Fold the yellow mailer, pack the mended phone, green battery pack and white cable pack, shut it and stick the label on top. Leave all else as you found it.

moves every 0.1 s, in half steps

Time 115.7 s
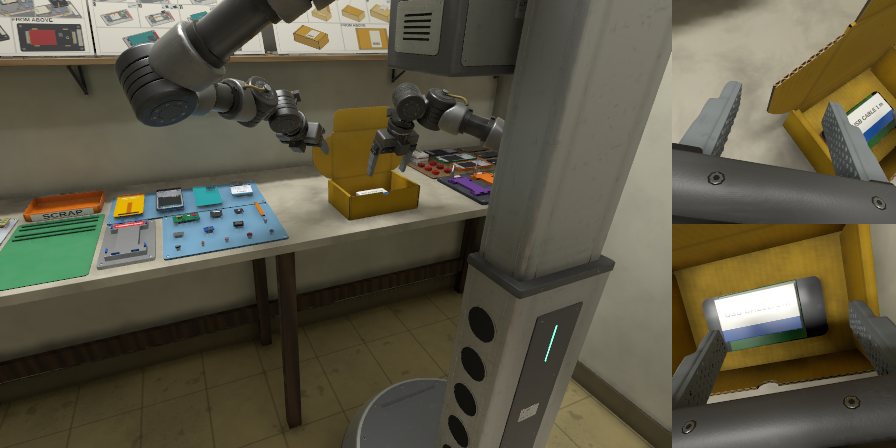C526 R541588521483593532590501543095e619560481 L488573518529560574593499464064e432519414

R598482547523474514500
R598484545524474516496
R598482545524472516500
R594482542524472516496e655464526
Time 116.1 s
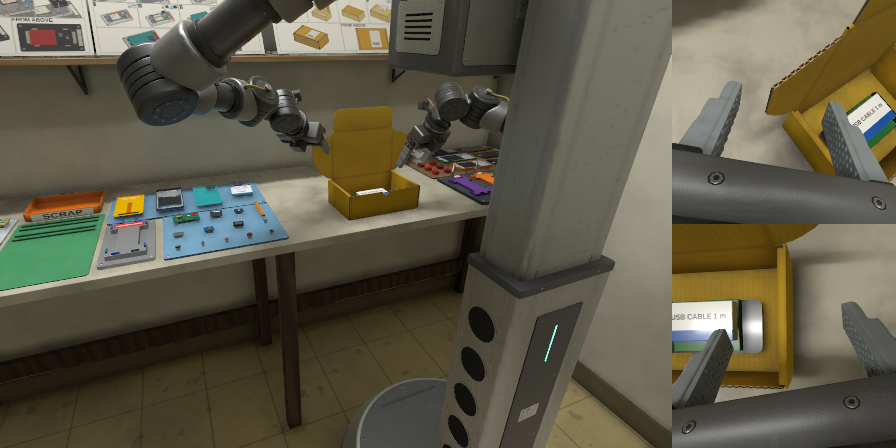C526 R560585530467585541581502559086e645560479 L489573518529560574593499464064e432519415

R594482542523472514500e675440549
R584480544523472514494e664428544
R535476544517468517500e600444540
R480472542514466518494e535464555
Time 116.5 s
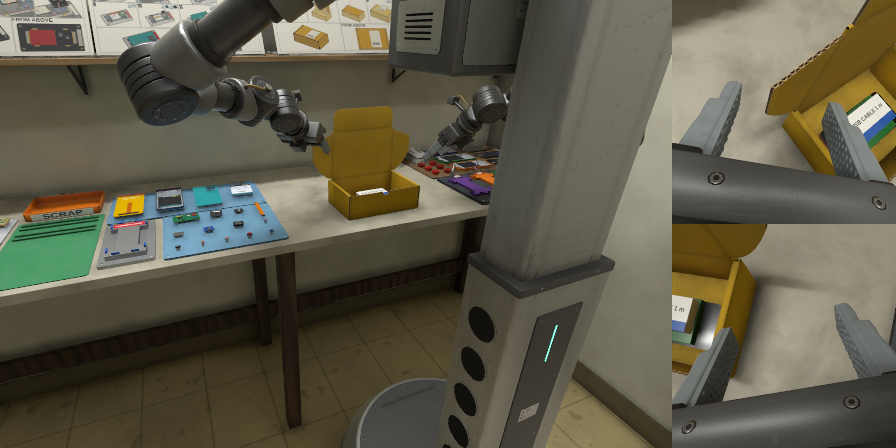C526 R575581538450574545567500574076e673548488 L489573518529560574593499464064e432519415

R444470542509464518500e494478567
R437472541509462516494e483482565
R439470542507460517500e475484562
R446472537507462517500e473486556
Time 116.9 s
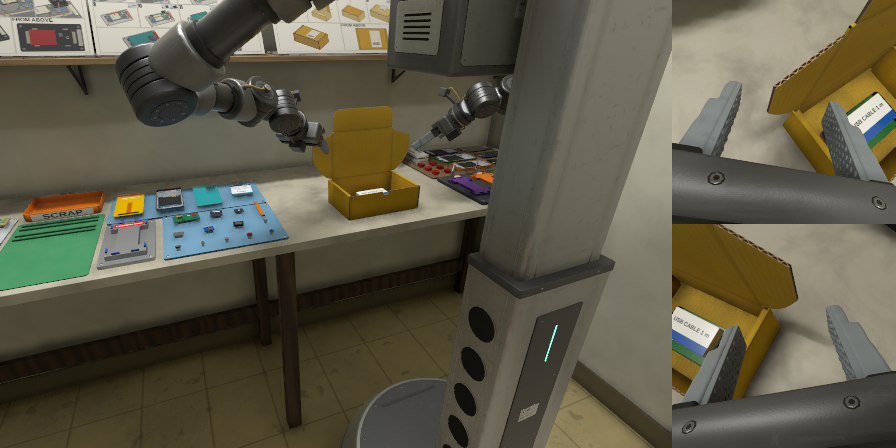C526 R563575546431565534545502589064e671544500 L488573518529560574593499464064e432519414

R467482524504476511500e482490535
R485492510e493496516
hold
hold
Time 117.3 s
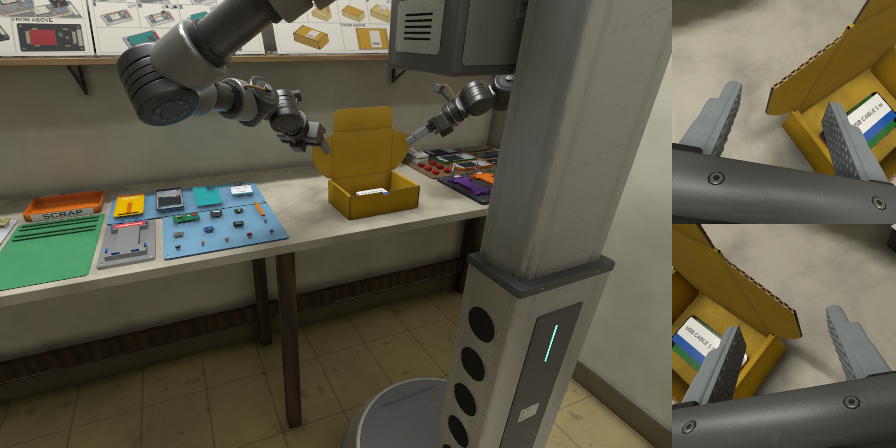C526 R559573549425560527536502593064e668543505 L489573518529560574593499464064e432519415

hold
R481518507 L509516522
R463532515500500500496 L516532541500500500496
R455536516 L520536546
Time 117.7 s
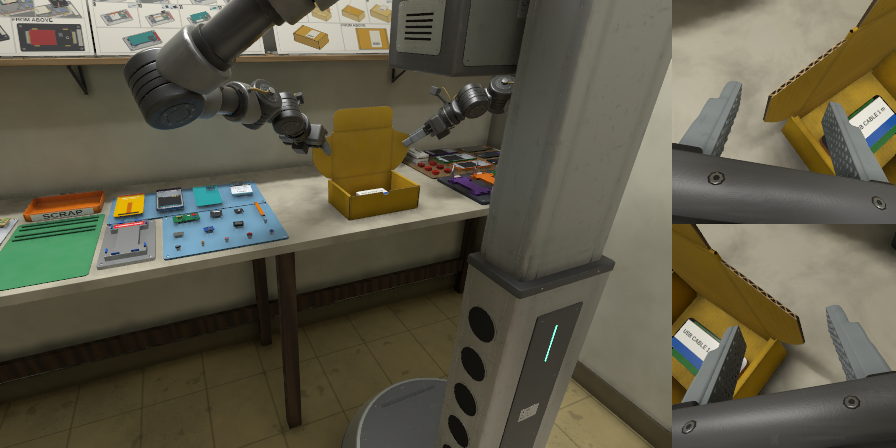C526 R556576550425560527535502593064e664545505 L490576522529560574593499464064e434522418

R463528510500504500486 L516528535500498500486
R480516497502516499500 L514516514500486500500e520524512
R493504483502530499490 L517504493501470502490e525532492
R503498475502540499500 L516498481501460502500e533540480
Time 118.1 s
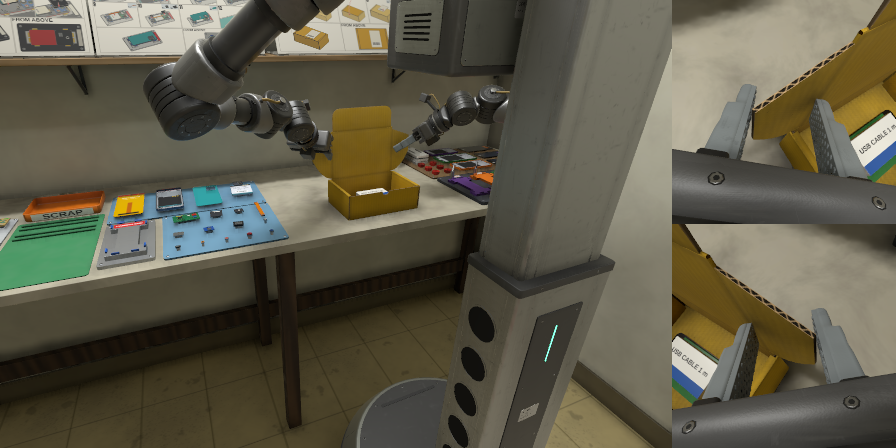C526 R551580551428560535544501590040e659549500 L493580526522560577596499473041e439528421

R504496473501542502490 L519496477500460500489e543550478
R501498471501542502500 L520498481500460500500e555558480
R498498473502540499486 L524500484503460501487e570570487
R493498473502540499500 L525498488503458501500e593578495
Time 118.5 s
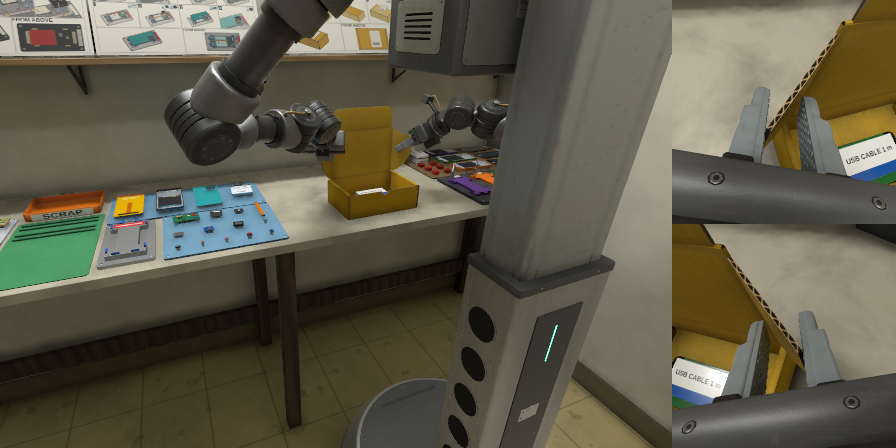C526 R551579546440560553567501574019e653557482 L496579522500560580600499500018e449538417

R491500473500542500491 L526500490501458502490e622588503
R490500474500542500490 L526498494498458501500e644586522
R492502480501542497495 L522502496498458501500e655574537
R490504487501540497500 L519502499498462501495e655560537
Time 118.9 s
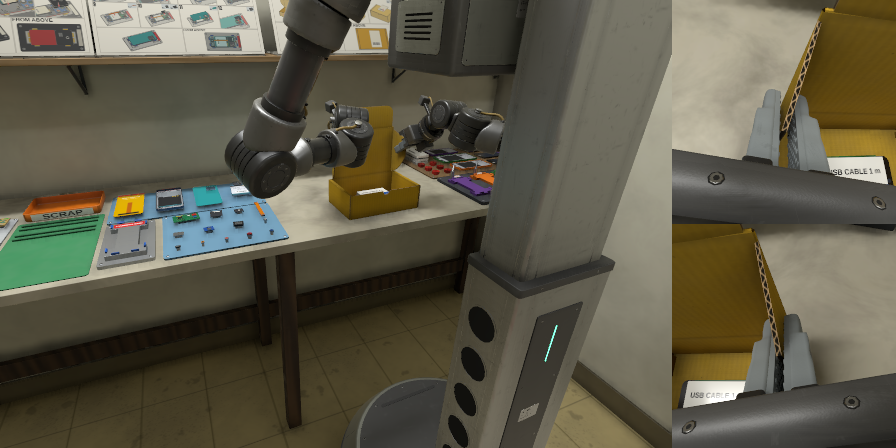C526 R549579541457560567585501553003e634562465 L501579520479560577596499527008e473553420

R492502490499534498500 L513504501499466503500e644544526
R496502495499522498500 L504502500499478503500e594524514
R499502496502510499500 L504504499501490502500
R503506492512504504500 L503506492511498506500e510506470
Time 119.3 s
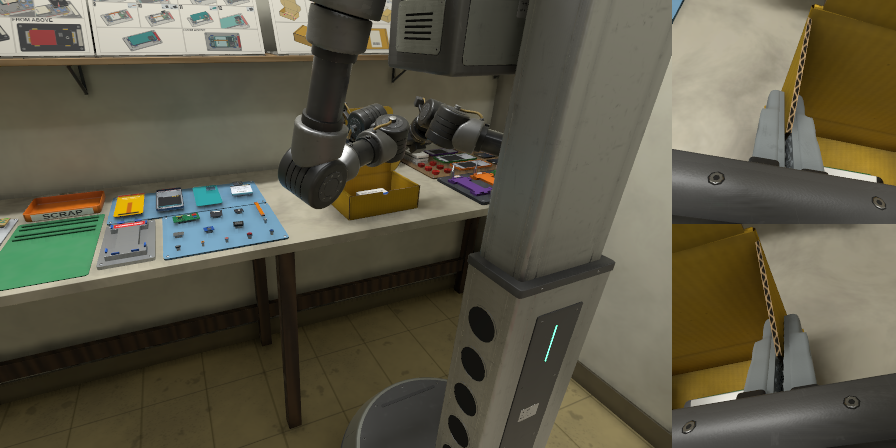C526 R548579540469560574592500539003e620562458 L503579520466560573591500542002e492559423

R507508486523500510500 L505510485523500510500e509508441
R510512481531500513500 L507512480531500513500e513510426
R509512479534500514500 L508514477531500513500e517508435
R509514479534500514500 L507516480532498515500e514504449
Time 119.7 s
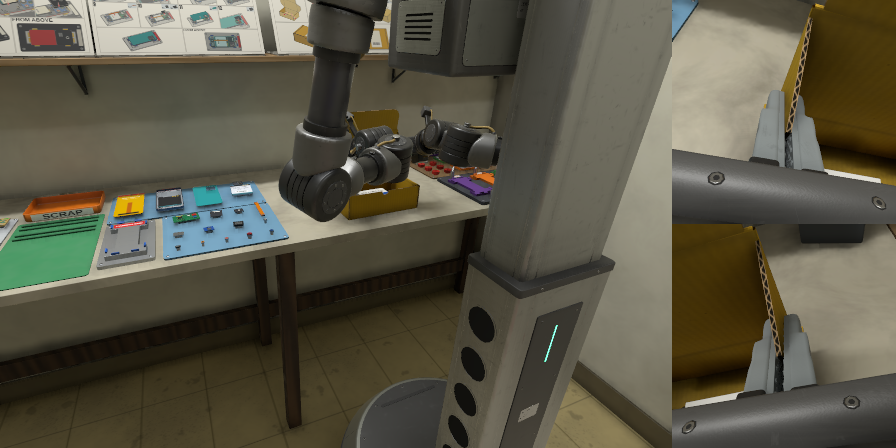C526 R550581537465542584592500539003e631562455 L505581517462541583591500542002e494561411

R508514482534500514500 L506516483532500515500
R508516482534500514500 L506518483532500515500
R508516482534500514500 L507518480531500513500
R508518482534500514500e504500499 L507520480531498513500
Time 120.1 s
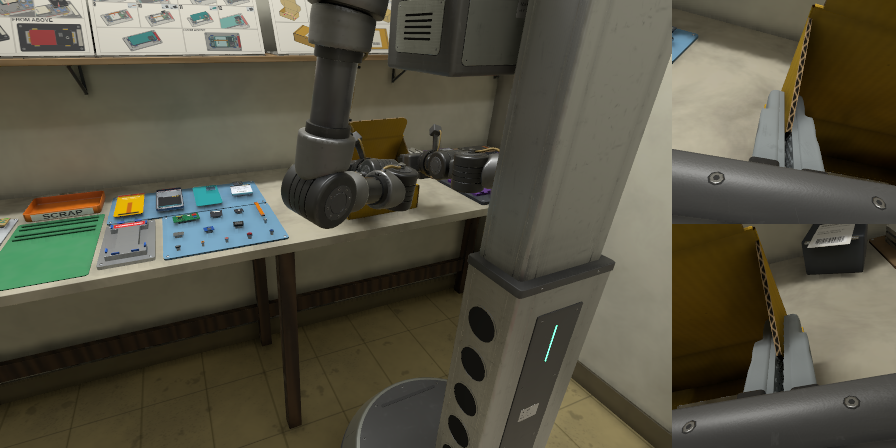C526 R551584533462518591592501539003e636562453 L506584513459517590591499542002e496561406

R507518484531500513500 L507520484529500514500
R503512492521500509500 L505514491519500510500e528502495
hold
R500500500
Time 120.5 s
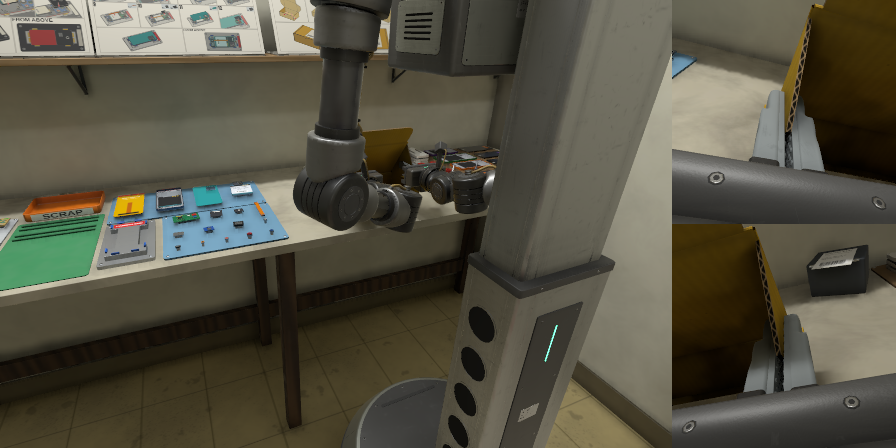C526 R552587531461501592592501539003e635562453 L507586511458501591591499542002e501561405

hold
hold
L500500500500500500500
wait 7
L500500500500500500510
hold
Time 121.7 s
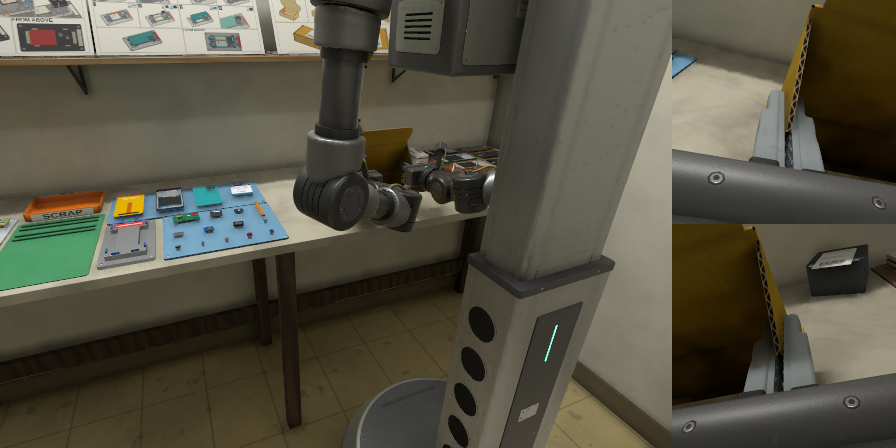C526 R552587531461502592592501539003e635562453 L507586511458501591591499542005e501561405

hold
hold
L504500490
L522500452e523498450
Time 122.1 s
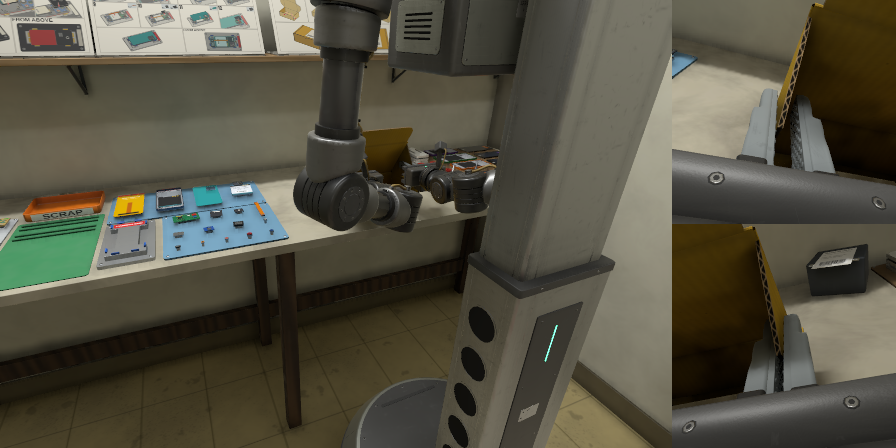C526 R552587531461502592592501539003e635562453 L507586510458501591591499542012e501561404

L539494413497502499500
L540468406493510499503
L532440423488520498497
L528420452487524499500
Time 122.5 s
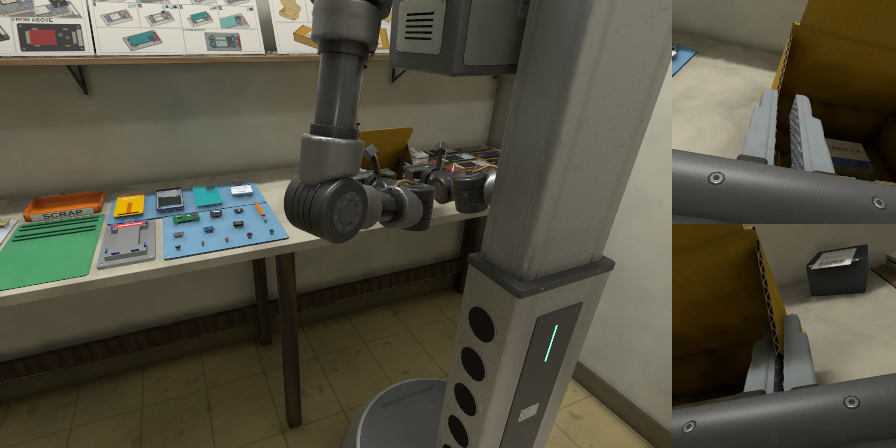C526 R552586531461502592592501539003e635562453 L515579493466507594594500534009e499559388

L533410474487526499496
L540404497487526499500
L543402511487528499500e467494509
L544404519487528499500e484502524
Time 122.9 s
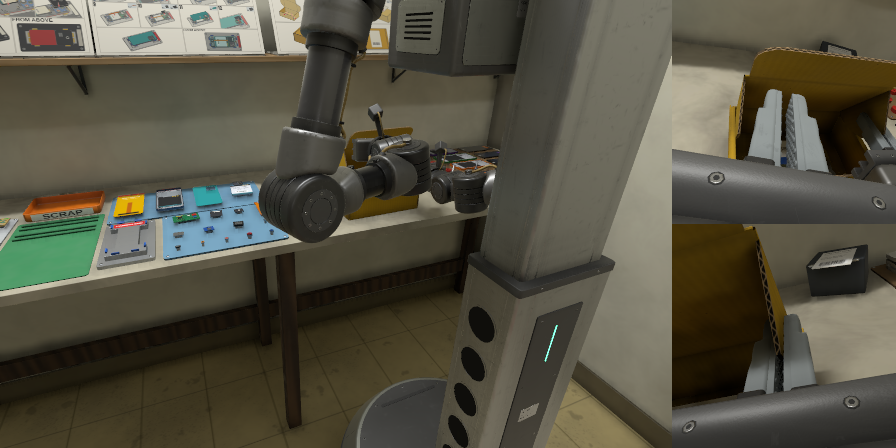C526 R552586531461502592592501539003e635562453 L523560493484517597599502516006e490556384

L542412529487526499494e500510537
L537438550487526499500e502516564
L532466575487526499500
L525500594487528499500
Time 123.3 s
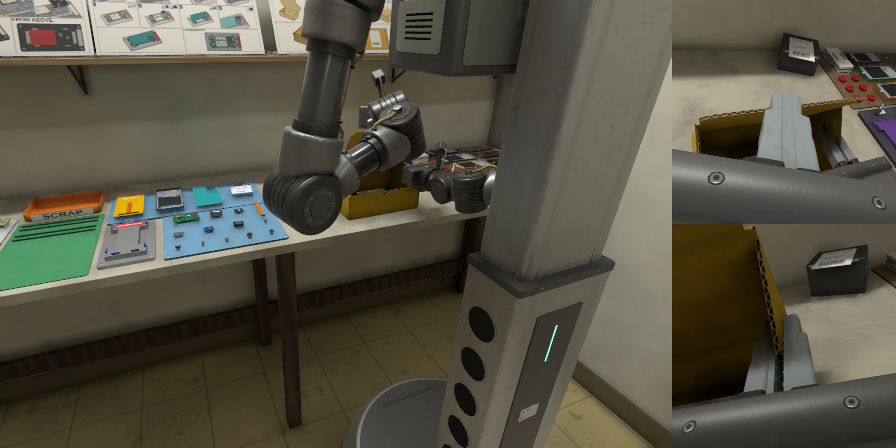C526 R552586531461502592592501539003e635562453 L530549504501526596600501498000e490559396

L514526589488524496500
L503540555490516497500
L500540515
L507536486
